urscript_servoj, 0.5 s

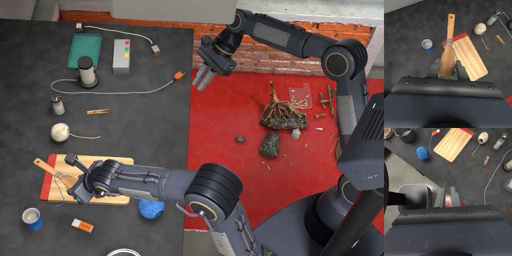R joints -7 42 5 64 15 72 94, 580 -40 1049, -1 61 -79, 100 3 1, 13. L joints -30 20 -59 105 5 18 171, 520 413 1007, 56 22 -80, 36 -93 0, 38. Torso joints 496. Camera -174 599 2309, 42 -35 -83, -59 -80 3
servoj([-0.1168, 0.7400, 0.0831, 1.1205, 0.2655, 1.2496, 1.6352]) # right
rq_move(224) # right
servoj([-0.5267, 0.3475, -1.0222, 1.8387, 0.0947, 0.3136, 2.9804]) # left
rq_move(166) # left
set_torso([0.496])

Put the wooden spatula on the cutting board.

servoj([-0.4195, 0.4291, -0.9453, 1.8615, 0.3322, 0.2208, 2.7733]) # left
rq_move(189) # left
